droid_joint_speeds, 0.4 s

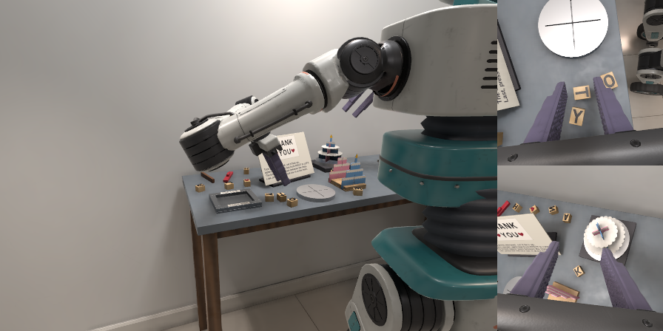R joints 78 20 -54 72 -101 80 24, 629 -23 1062, 28 53 -80, 41 -82 -40, 60. L joints -18 63 16 122 -93 83 -51, 342 314 876, 13 -43 -89, -96 -28 0, 39. Torso joints 374. Base. Camera -481 473 1174, 96 -6 -29, -6 -100 -1

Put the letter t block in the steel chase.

[0.00, 0.00, 0.00, 0.00, 0.00, 0.00, 0.00, 0.53, -0.01, -0.08, -0.19, -0.10, -0.16, -0.15, -0.10, 0.70, 0.000, 0.000, 0.000, 0.000]
